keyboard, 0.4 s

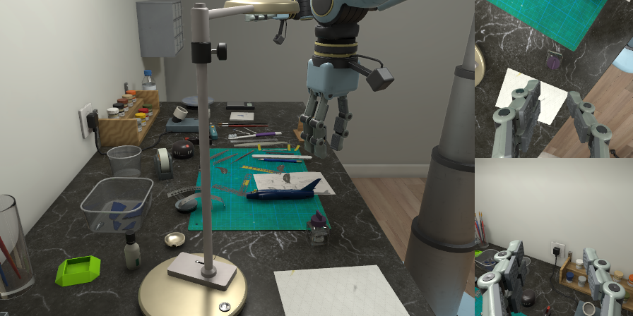R 12 58 1201, -89 4 -45, -45 -7 89, 65. L 150 243 605, 1 100 0, 88 -1 47, 32. Camera 437, 0 40 92, 100 0 0

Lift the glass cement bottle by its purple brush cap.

R> f36 L> d1 f35
